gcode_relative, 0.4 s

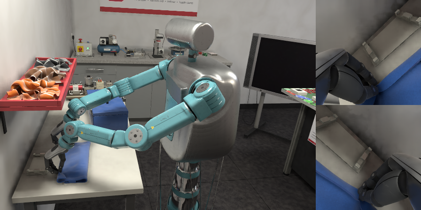R 634 -127 34, -10 0 -99, 99 -1 -10, 0, tips 14 40 124, 21 45 124, 5 49 125. L 626 75 35, -11 0 -99, -99 1 11, 0, tips 15 -40 123, 21 -54 125, 4 -52 124. Base. Camera 441 1133 768, -21 -91 -37, -98 20 6

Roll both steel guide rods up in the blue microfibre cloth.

T1 G91 G1 X0.9 Y0.3 Z0.2 A0.0 B0.0 C0.0 S0.3
